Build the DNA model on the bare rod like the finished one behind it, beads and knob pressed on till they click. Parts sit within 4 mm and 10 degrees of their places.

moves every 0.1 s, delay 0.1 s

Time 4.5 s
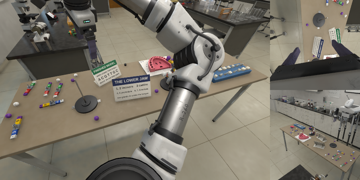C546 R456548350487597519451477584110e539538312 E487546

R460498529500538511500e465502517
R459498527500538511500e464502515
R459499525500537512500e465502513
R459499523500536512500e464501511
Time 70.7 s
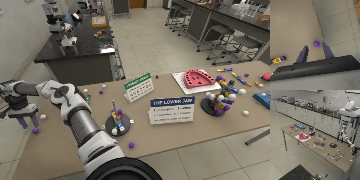C546 R360650325503594466401499488048e441581314 E487546

R499518496
R499521497
R499520499500500499500
R500516500
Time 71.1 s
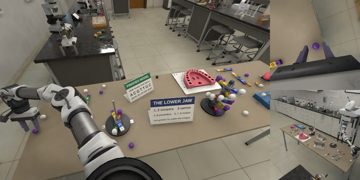C546 R359656324503594466401499489048e440585313 E487546

R500510500
R500505500
hold
hold
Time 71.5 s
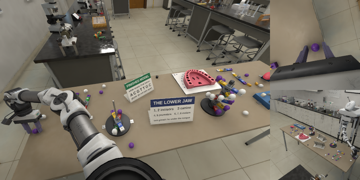C546 R359661324504594466401500489048e439587312 E487546

R499500500500500500460
R500499500500500500460
R500500500500500500460
hold
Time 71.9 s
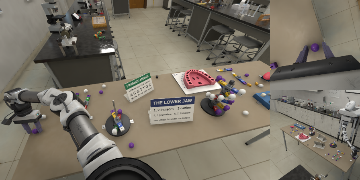C546 R359661324504594466401500489047e438588312 E487546

R500500500499500500468
hold
hold
hold
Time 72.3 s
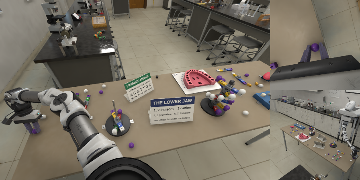C546 R359661324504594465401500489027e438588312 E487546

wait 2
R500495500501500500508
R501490501
R505483502
R511478503
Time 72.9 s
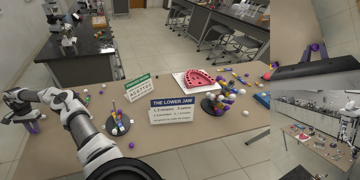C546 R359659324504594466401500489028e439586312 E487546

R523475507499500500508
R536477510499500500500
R546480513e551479529
R551482514
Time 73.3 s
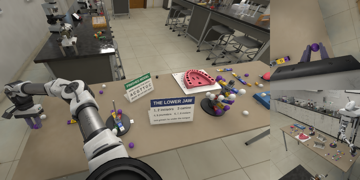C546 R368651326504594466401500489028e450580321 E487546

R554485515
R555487515
R555489515500500500500
R555490515
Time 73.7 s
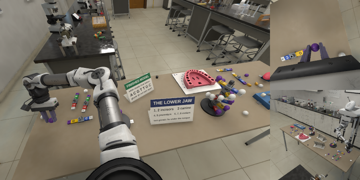C546 R390644332504594466401500489028e473573330 E487546

R555490515e552487505
R554491515e548488502
R555492515e548489499
R555492515e549489496
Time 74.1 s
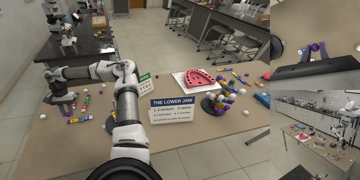C546 R413640337503594466401500489028e495567333 E487546

R555493515
R554493515
R554494515
R555494515500500500500
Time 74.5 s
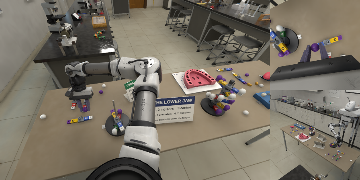C546 R436637343504594466401500489028e514564331 E487546

R554495515
R552496515e536494485
R545498513e528494487
R536501510
